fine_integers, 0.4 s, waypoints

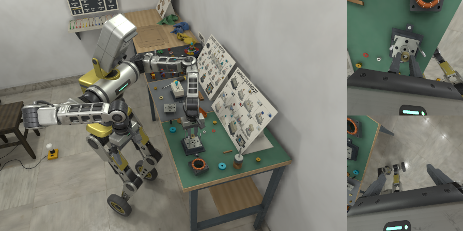R 380 -309 293, 0 0 -100, 0 -100 0, 110. L 480 54 96, 0 0 -100, -71 -71 0, 23. Base. Camera 890 -758 1055, -40 63 -67, 86 50 -5
37977,-30892,29278,31416,-16,9,11000,48005,5360,9580,-28982,12006,-9,2293,0,0,0

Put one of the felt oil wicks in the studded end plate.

37983,-30887,29276,31414,-15,8,11000,48125,5417,6597,-28978,12006,17,2027,1,-7,-2
